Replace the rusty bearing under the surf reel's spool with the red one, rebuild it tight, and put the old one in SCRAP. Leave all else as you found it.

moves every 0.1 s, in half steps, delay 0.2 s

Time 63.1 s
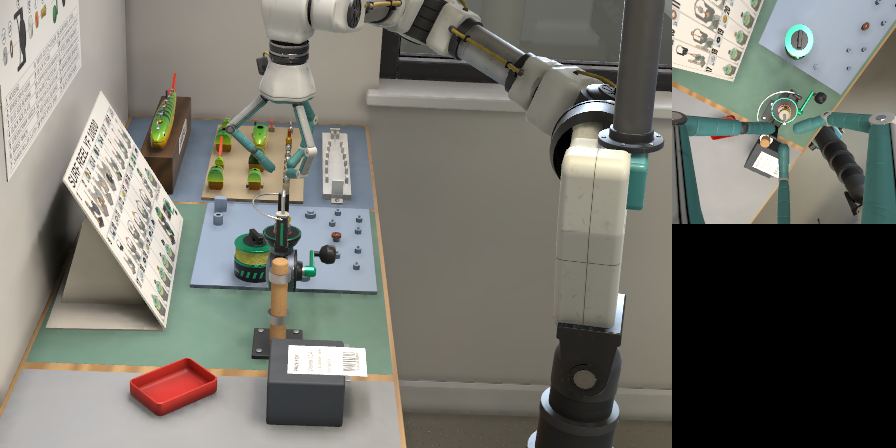C525 R488673655500600500600500502027t500480667i517510667m483510667e542620725

hold
hold
Rt500499501i500500501m499501501
Rt500490511i507504511m492505511
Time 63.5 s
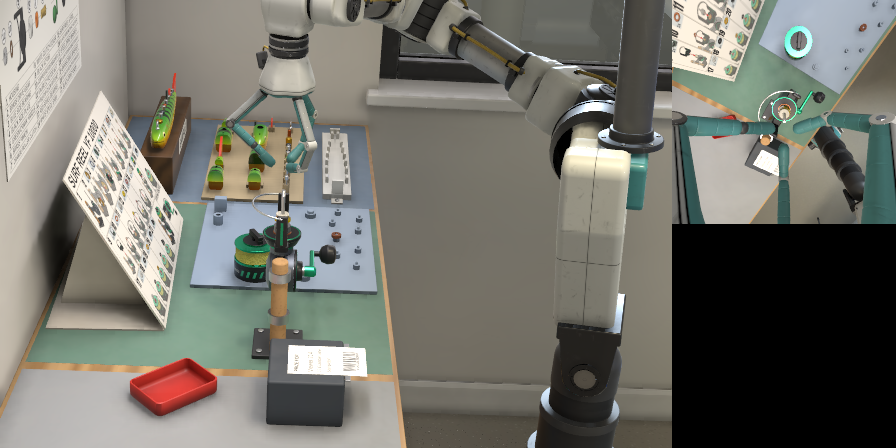C525 R487672655500600500600500502027t500480667i517510667m483510667e542620725

Rt500467526i527516526m473516526
Rt500442529i550529530m450529530
Rt500443519i555532519m446531519
Rt500466506
Rt500483499i516509499m484509499
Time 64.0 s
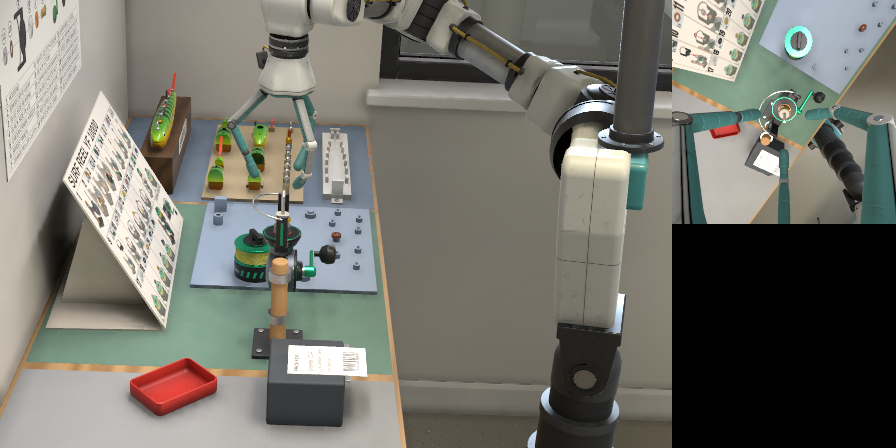C525 R487673655500600500600500502145t500421700i568539700m432539700e542620725

hold
Rt500495499m499501500
R502494499t500503500i497498500m503499500
R501476502500508500500t500510500i492496500m508495500e507482500
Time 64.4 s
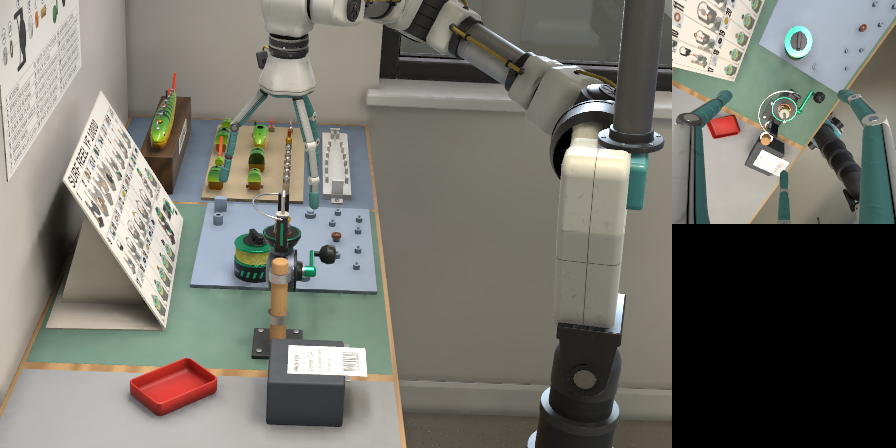C525 R487673655500600500600500502175t500405699i583548699m417548699e542620725

R499454510500518500500t500513500i489494500m510494500e513466499
R490432534500530500500t500512500i490494500m510494500e530442503
R481426562500540500500t500512500i490494500m510494500e539442511
R471442592500548500500t500512500i490494500m510494500e542462524
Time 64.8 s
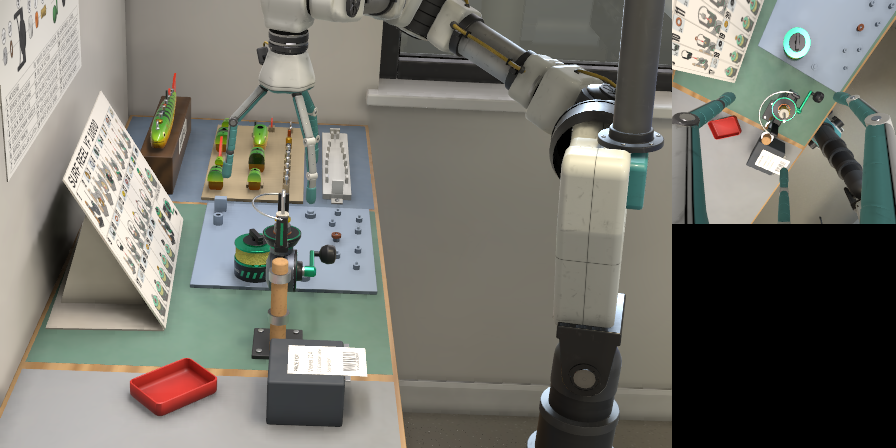C525 R487667656500600500600500494153t500418699i572542700m428542700e544615725

R466472611500550500500t500512500i490494500m510494500e538488533
R463512618502552499500t500512500i490494500m510494500
R464544615502552499500t500512500i490494500m510494500
R467572601502552499500t500512500i490494500m510494500
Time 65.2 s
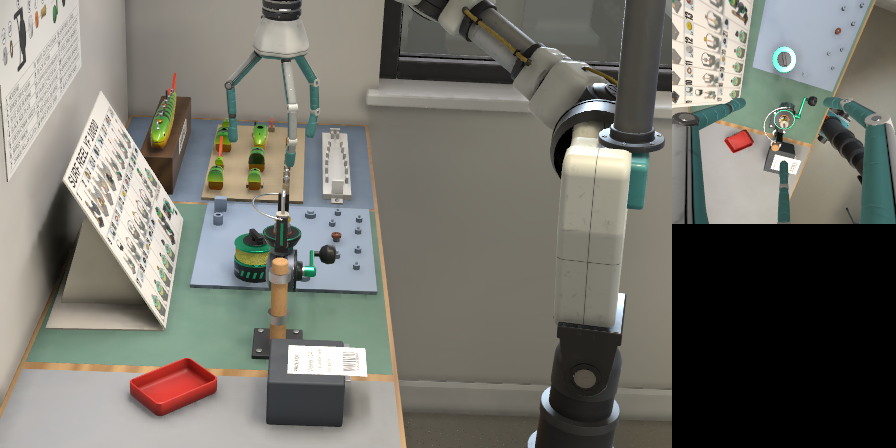C525 R482661672500600500595500468123t500434699i559534700m441534700e550611729

R473592588501552502500t500511500i490494500m510494500
R477610572501552502500t500505500i496498500m509495500e518554538
R483620557501552502500t500504500i496498500m504498500e515554533
R486628543501552502500m502499500e509556527
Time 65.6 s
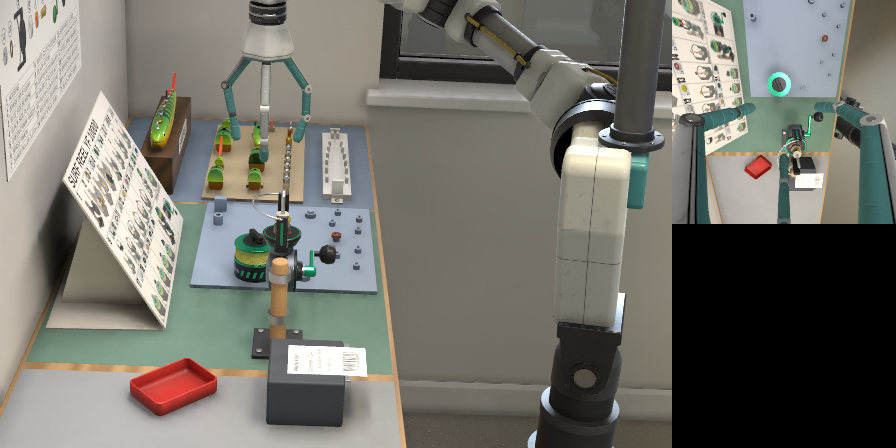C525 R477672686501600500584499446097t500447699i548528699m452528700e553618735

R491632531501550502500t500507500i491495500m506497500
R495628519501548502500t500501500i499500500m501500500
R500618512500544500500t500499500i499500500
R500598504500532500500i502501500m498501500
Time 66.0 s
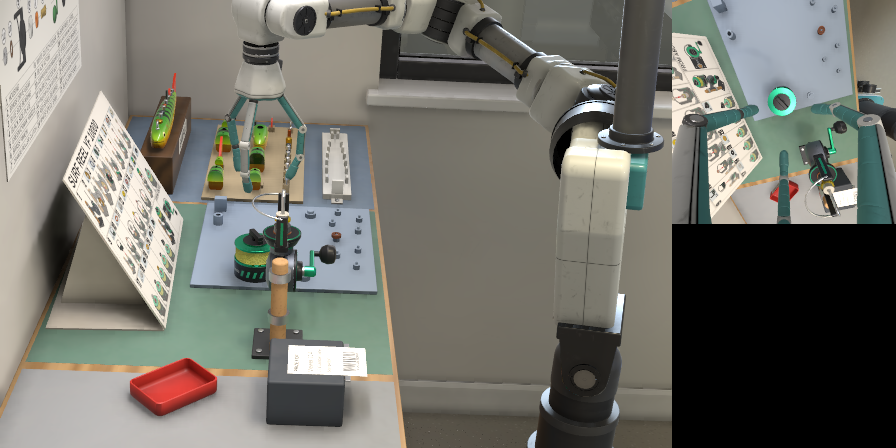C525 R475695694500600500563500423084t500453699i542524700m458524700e555627739

R501574502
R501546497501508502500t500499500
hold
hold
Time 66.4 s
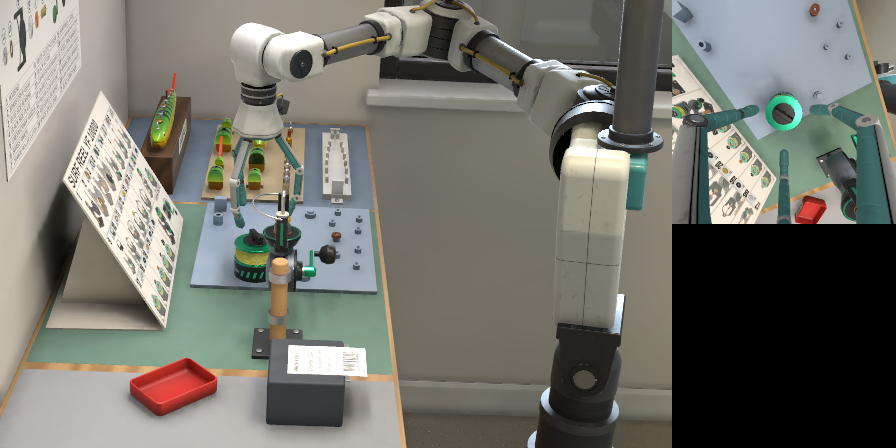C525 R475708695501600500552499415089t500450699i544526700m456525700e554633740

hold
hold
hold
R502514499
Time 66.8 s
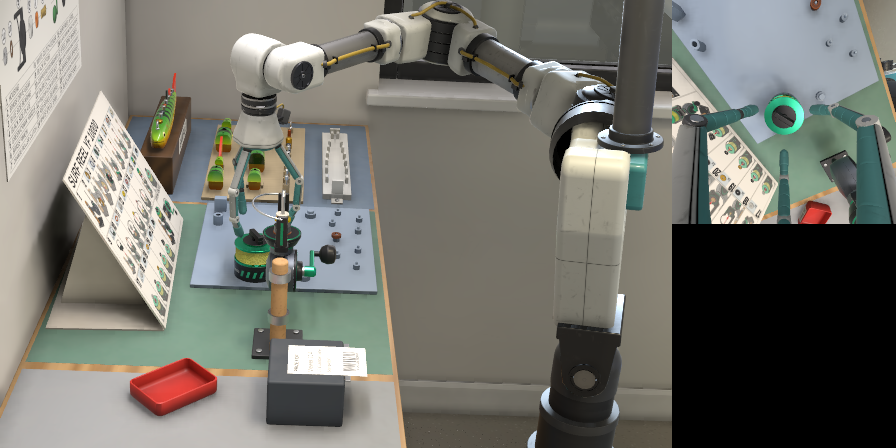C525 R475710695500600500552500414089t500449699i544526700m456525700e554634741

R502532499
R503546498
R501548497
R501544497
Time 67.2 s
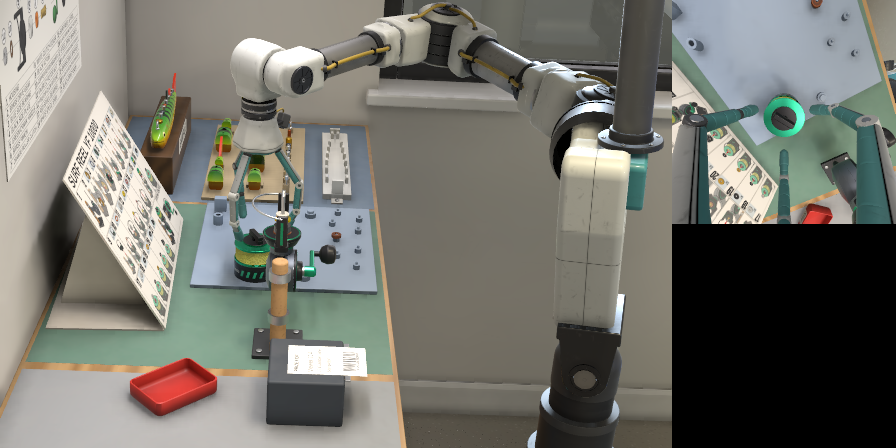C525 R475714695500600500552500414089t500449699i544526700m456525700e554636741

R502538496
R501526497
hold
hold
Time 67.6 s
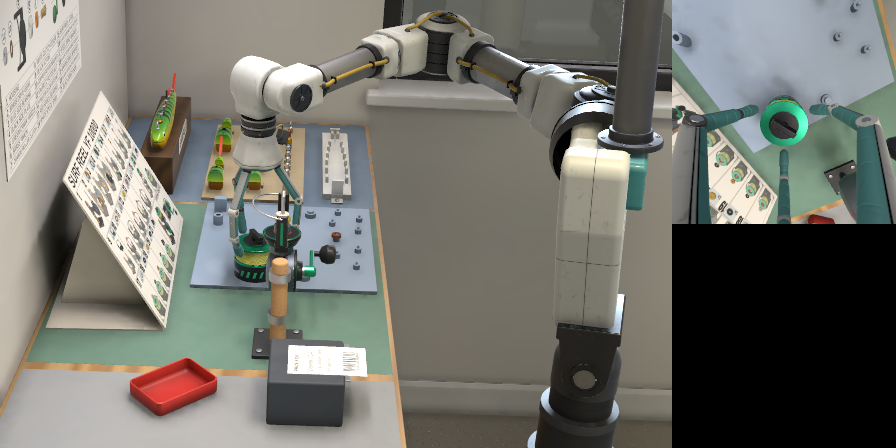C525 R475721695500600500552500414089t500449699i544526700m456525700e554639741

Rt500503500i498498500m502499500
Rt500508500i493496500m507496500
Rt500512500i490494500m510494500
Rt500511500i490494500m510494500
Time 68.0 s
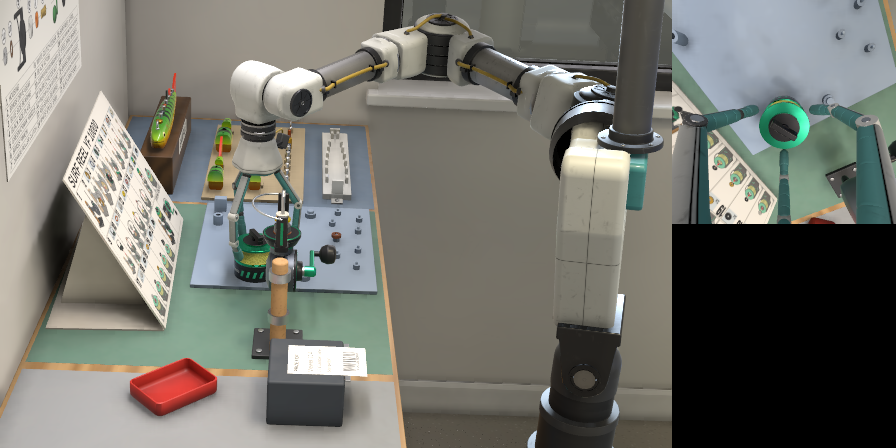C525 R475721695500600500552500414083t500453699i542524700m458524700e554640741

Rt500504499i494497499m506497499
Rt500510498i487493497m512493497
Rt500516497i479488495m520488495
Rt500517497m520488495
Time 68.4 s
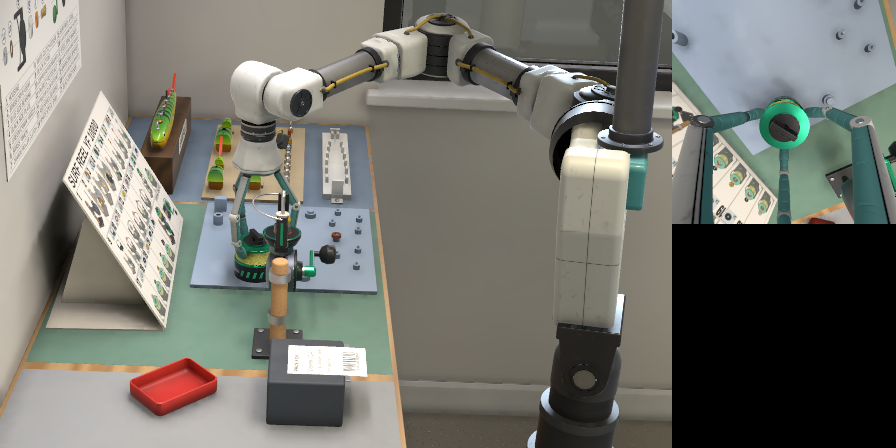C525 R475722695500600500552500414068t500460699i535520699m465520699e554640741

Rt500515497i480488495
Ri480487495
Rm520489496
hold
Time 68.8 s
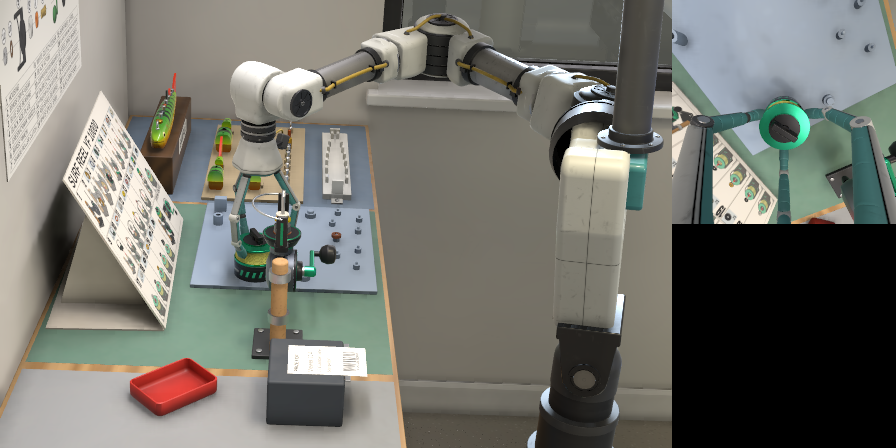C525 R475722695500600500552500414065t500462698i534520699m466520699e554640741

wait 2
R503486498
R503472498
R502438496
R503406493
R503374489e502442492
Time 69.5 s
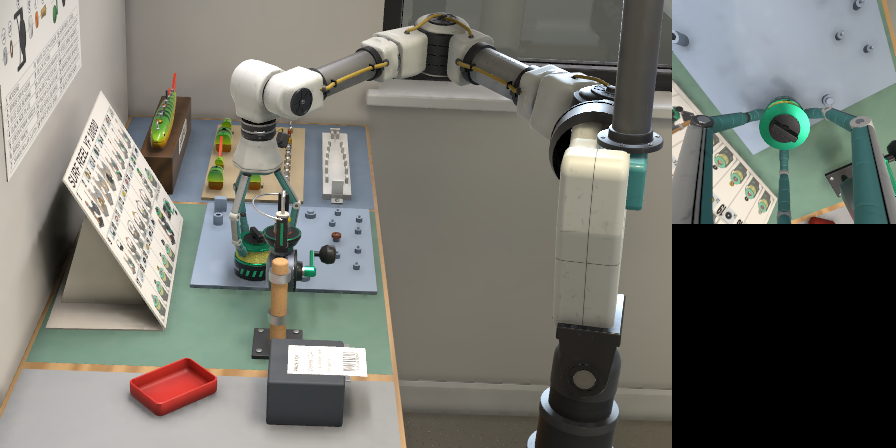C525 R475720695500600500552500414065t500462698i534520699m466520699e554638741

R506354483
R509346476
R511346468
R513348460e494430474
